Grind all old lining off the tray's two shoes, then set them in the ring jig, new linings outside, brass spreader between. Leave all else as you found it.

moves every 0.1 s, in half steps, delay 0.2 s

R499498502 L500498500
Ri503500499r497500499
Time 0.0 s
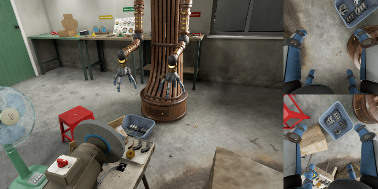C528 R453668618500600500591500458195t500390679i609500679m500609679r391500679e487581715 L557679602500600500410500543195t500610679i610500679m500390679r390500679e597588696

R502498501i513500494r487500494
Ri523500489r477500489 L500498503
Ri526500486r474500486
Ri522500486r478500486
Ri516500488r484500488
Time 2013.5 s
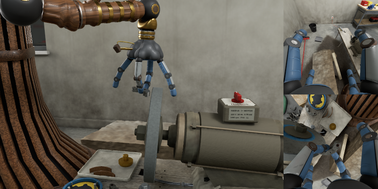C513 R499548484492600499537504593016t500481678i616500677m499518678r382500677e420475428 L520442632579550465508434425195t500610679i610500679m500390679r390500679e385475664

R506510489
hold
hold
hold
R504502502
R510502502
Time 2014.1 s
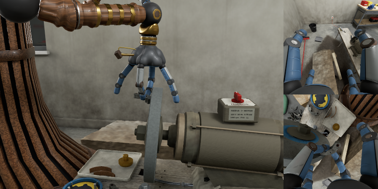C513 R500550481493600499537504593016t500481678i616500677m499518678r382500677e419474426 L519442632579550465508434425195t500610679i610500679m500390679r390500679e385475664

R510502502
hold
hold
R504500502t500516491m501478487
hold
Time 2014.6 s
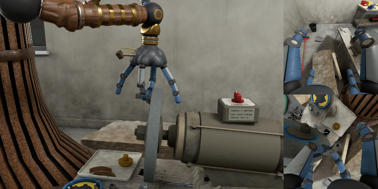C513 R501551481493600499537504593016t500481678i616500677m499518678r382500677e420474427 L520442632579550465508434425195t500610679i610500679m500390679r390500679e385475664

R504500502
hold
R504502502
hold
hold
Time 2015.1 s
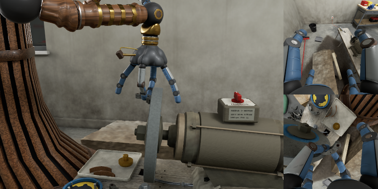C513 R501551481493600499537504593016t500481678i616500677m499517678r382500677e420474427 L519442632579550465508434425195t500610679i610500679m500390679r390500679e385475664

R506500500
hold
R507502502
hold
hold
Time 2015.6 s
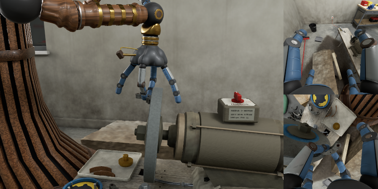C513 R501551481492600499537504593016t500481678i616500677m499518678r382500677e420474427 L519442632579550465508434425195t500610679i610500679m500390679r390500679e385475664

hold
R507502499
Rm503478487
R507502499
R507502499
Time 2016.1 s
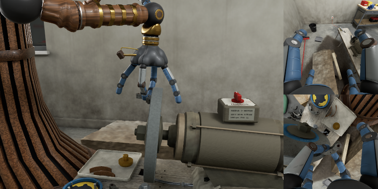C513 R502551481492600499537504593017t500481678i616500677m499518678r382500677e421474427 L519442632579550465508434425195t500610679i610500679m500390679r390500679e385475664

hold
hold
R508502500
hold
hold
R510502499
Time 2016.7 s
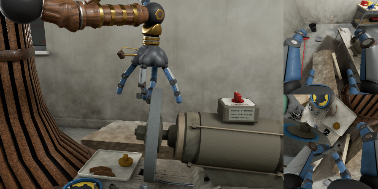C513 R502551481492600499537504593017t500481678i616500677m500518678r382500677e421474428 L519442632579550465508434425195t500610679i610500679m500390679r390500679e385475664

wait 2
R504502499
R500500500
R496500501
R491500503
R490500504
R493500504m497478487
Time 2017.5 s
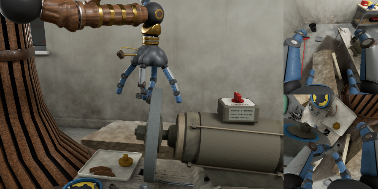C513 R501551480493600499537504593017t500481678i616500677m501518678r382500677e420474427 L520442632579550465508434425195t500610679i610500679m500390679r390500679e385475664

R496500501
hold
R500502503
hold
Rm494478487
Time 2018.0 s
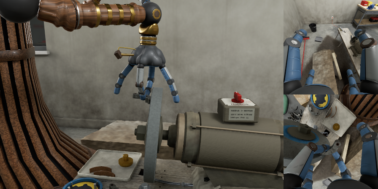C513 R500551481493600499537504593016t500482678i616500677m503518678r382500677e419474426 L520442632579550465508434425195t500610679i610500679m500390679r390500679e385475664

hold
R506502500497514500500
R511506500494538497500
R514506501493542495500m500479487
R511504500
R510502502497506500500
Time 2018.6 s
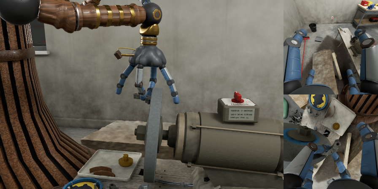C513 R501551480494600498552505585015t500482678i616500677m498517678r382500677e417477432 L520442632579550465508434425195t500610679i610500679m500390679r390500679e385475664

R508502500
R507502502
hold
hold
Rm502479488
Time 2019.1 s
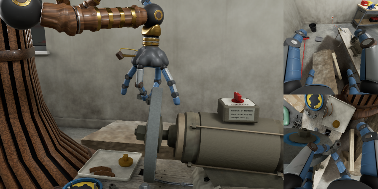C513 R503552480494600497557506582015t500482678i616500677m498517678r382500677e418478433 L519442632579550465508434425195t500610679i610500679m500390679r390500679e385475664

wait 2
R504500502
R507502502
R507502502m503479487
hold
R504500502
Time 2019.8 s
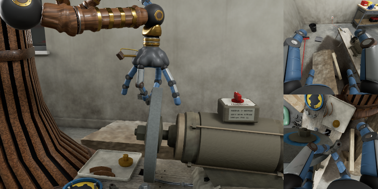C513 R503552480494600496558506582015t500482678i616500677m499517678r382500677e418478434 L519442632579550465508434425195t500610679i610500679m500390679r390500679e385475664

hold
hold
hold
R507500502
hold
hold
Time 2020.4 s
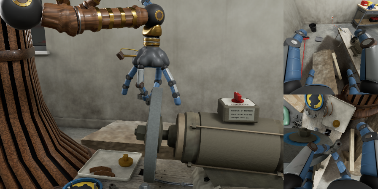C513 R504552480494600496558506581014t500482678i616500677m500516678r382500677e418478434 L519442632579550465508434425195t500610679i610500679m500390679r390500679e385475664

R507502502t500516490m500481488
hold
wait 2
R508500500
hold
R510502502
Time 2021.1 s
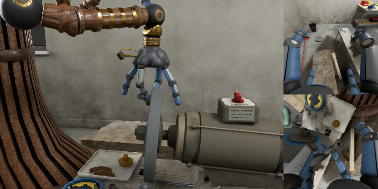C513 R504552480494600496558507581014t500482678i616500677m500516677r382500677e418478434 L519442632579550465508434425195t500610679i610500679m500390679r390500679e385475664

hold
hold
R510502499m500482490
hold
hold
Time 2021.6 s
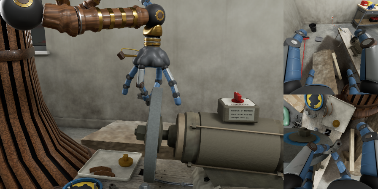C513 R504552480493600496558507581014t500481678i616500677m500515677r382500677e419478434 L519442632579550465508434425195t500610679i610500679m500390679r390500679e385475664

hold
hold
R513502499
hold
Rt500516491m500480487
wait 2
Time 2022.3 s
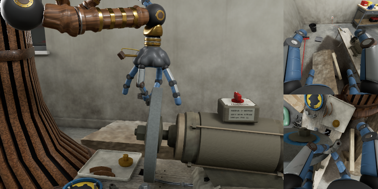C513 R504552480493600496558507581014t500480678i616500677m500514677r382500677e419479435 L519442632579550465508434425195t500610679i610500679m500390679r390500679e385475664

hold
hold
R514502498
hold
hold
R513504496
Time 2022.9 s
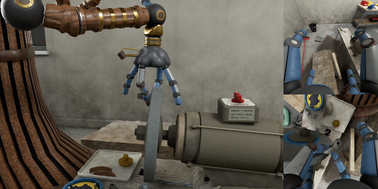C513 R504552481493600496558507581013t500480679i616500677m500513676r382500677e419479435 L519442632579550465508434425195t500610679i610500679m500390679r390500679e385475664

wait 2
R506504497
R499502499e490488477
R493502498
R489500502
R487498504
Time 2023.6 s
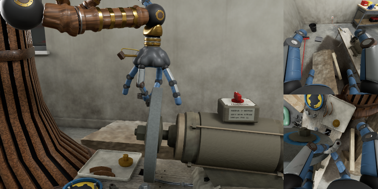C513 R503552480494600496558506581013t500480679i616500677m500513676r382500677e419478433 L520442632579550465508434425195t500610679i610500679m500390679r390500679e385475664

R490498504
R494500503
hold
hold
hold
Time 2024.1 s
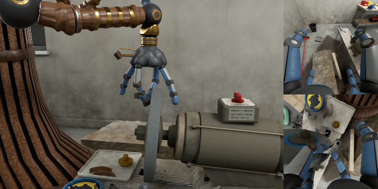C513 R501551480494600496557506582013t500480679i616500677m500513676r382500677e417477432 L520442632579550465508434425195t500610679i610500679m500390679r390500679e385475664

R499482531486498499500
R495460556475494499500
R498438554483488502500
R505424523501480507500
R517412474514468512500e517476460
R531412433518458513500e524458429
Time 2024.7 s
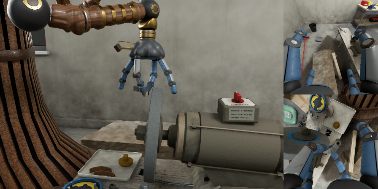C513 R501541488494599486552515584013t500480679i616500677m500513676r382500677e424479437 L520442633579550465508434425195t500610679i610500679m500390679r390500679e385475664

R550440416516464515500e546434405
R570474416514474515500e571412394
R584496420509482513500e583400401
R588504421508486512500e572418433
R588508421510488510500e558444465
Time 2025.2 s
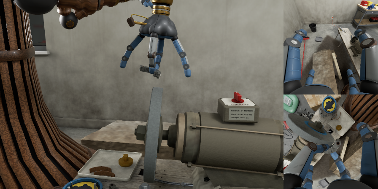C513 R513526470485599497523507597013t500480679i616500677m500513676r382500677e441461415 L520442632579550465508434425195t500610679i610500679m500390679r390500679e385475664

R584510422510488510500
R573516432507490507500
R560524444505492506500
R535534467
R517538492
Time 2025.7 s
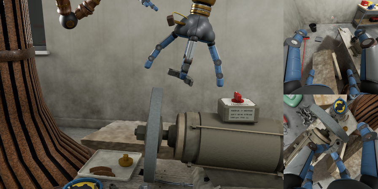C513 R534528451474597502511500599013t500480679i616500677m500513676r382500677e458450411 L520442632579550465508434425195t500610679i610500679m500390679r390500679e385475664

R514526506e498518515
R524510514e508514517
R529504511499500499500
R534500504
R533500494r495501497
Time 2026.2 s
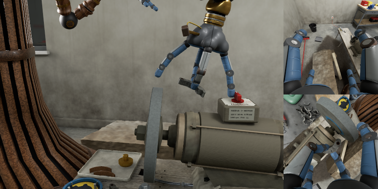C513 R540534449473596503510500599013t500480679i616500677m500513676r387499679e463451415 L519442632579550465508434425195t500610679i610500679m500390679r390500679e385475664

R532502487
R526500484
R519492485
R509474489
R501460486
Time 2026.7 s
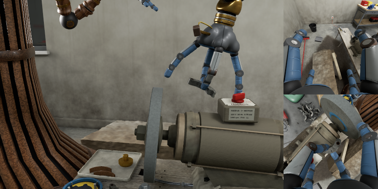C513 R547534447474596503509499600013t500480679i616500677m500513676r389502679e469449416 L520442632579550465508434425195t500610679i610500679m500390679r390500679e385475664

R490472466
R485494446
R489504459
hold
hold
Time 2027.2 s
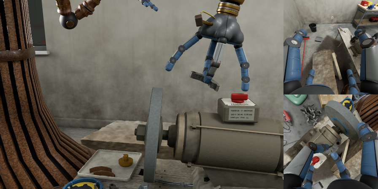C513 R545528437474597503510500599013t500480679i616500677m500513676r385500677e464446411 L519442632579550465508434425195t500610679i610500679m500390679r390500679e385475664

hold
hold
R501500501
hold
hold
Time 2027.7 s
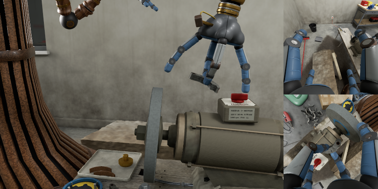C513 R545528437474597503510500600013t500480679i616500677m500513676r385500677e464446411 L519442632579550465508434425195t500610679i610500679m500390679r390500679e385475664

hold
hold
hold
hold
R501518501
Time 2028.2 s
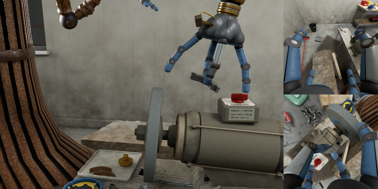C513 R545528437474597503510500600013t500480679i616500677m500513676r385500677e464446411 L520442632579550465508434425195t500610679i610500679m500390679r390500679e385475664

R503532503
R505530509
R511520515
R513510520
R513502526
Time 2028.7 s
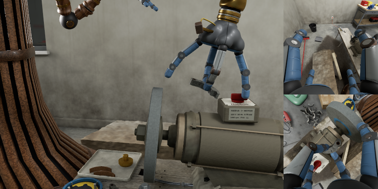C513 R546534438474596503510500600013t500480679i616500677m500513676r385500677e466447413 L520442632579550465508434425195t500610679i610500679m500390679r390500679e385475664

R509500530
R504502534
R497502538
R492500538
R489496535t500516491m500481487
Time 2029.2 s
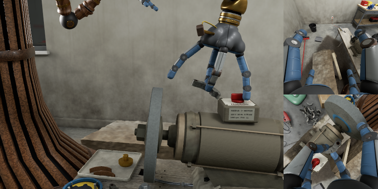C513 R547534443474597502513501599013t500480679i616500677m500513676r385487677e468448415 L520442632579550465508434425195t500610679i610500679m500390679r390500679e385475664

R489490526
R495470513e492498494
R503454500501494501500
R504466499
hold
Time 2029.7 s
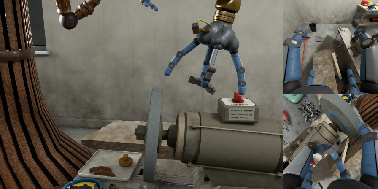C513 R546530448474597503510500599013t500480679i616500677m500513676r383500676e467448415 L519442633579550465508434425195t500610679i610500679m500390679r390500679e384475664

R503500503
R501500501500500500500
R501500501
hold
R479500519497504497500
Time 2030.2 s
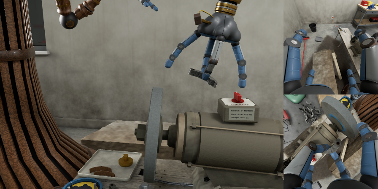C513 R546527447474596503509500600013t500480679i616500677m500513676r384500677e467447414 L520442632579550465508434425195t500610679i610500679m500390679r390500679e385475664

R437498550495510494500
R408496572492514491500
R401494578490514490500
R402494580490514493500
R402496580492516494500e438516489
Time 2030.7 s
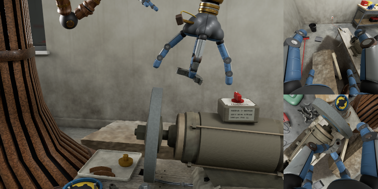C513 R532526458480598500517503599013t500480679i616500677m500513676r384500677e452456413 L519442632579550465508434425195t500610679i610500679m500390679r390500679e385475664

R405502580492516494500e444512489
R408508580490518493500e459502486
R423528579489526491500e474510502
R451558573485534492500e483534532
R475580570485540492500e486552559
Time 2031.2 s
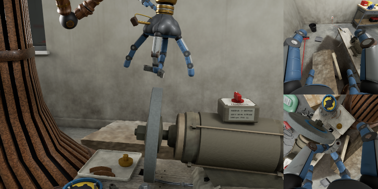C513 R507526479489599494533510594013t500480679i616500677m500513676r384500677e441460414 L519442632579550465508434425195t500610679i610500679m500390679r390500679e385475664

R488588566485542492500e488556566
R492570551488532492500e488542552
R496534525493516495500e489516521
R500506506
hold
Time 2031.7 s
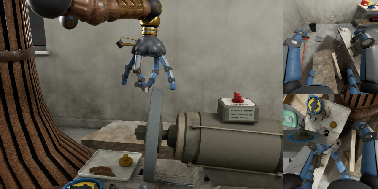C513 R501545494493598484563517576013t500480679i616500677m500513676r384500677e439473429 L520442632579550465508434425195t500610679i610500679m500390679r390500679e385475664

hold
hold
hold
hold
hold
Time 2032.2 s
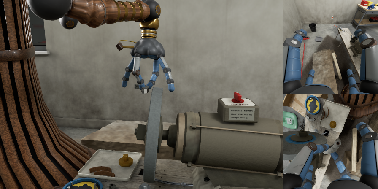C513 R501545494493598484563517576013t500480679i616500677m500513676r384500677e439472429 L520442632579550465508434425195t500610679i610500679m500390679r390500679e385475664

R503516483491500503500
R506532462486500505500
R506536454486502505500
R506530459487502504500
R504524469
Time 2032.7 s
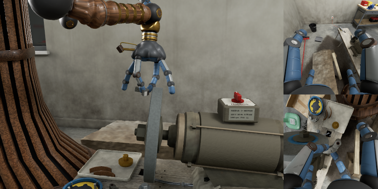C513 R501549489491597477563523574013t500480679i616500677m500513676r384500677e440472428 L519442632579550465508434425195t500610679i610500679m500390679r390500679e385475664

R504516477
R505508487497500500500
hold
hold
hold
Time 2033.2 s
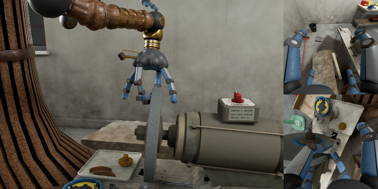C513 R502554481490596473563528572013t500480679i616500677m500513676r384500677e440471427 L519442632579550465508434425195t500610679i610500679m500390679r390500679e385475664

hold
hold
hold
hold
hold
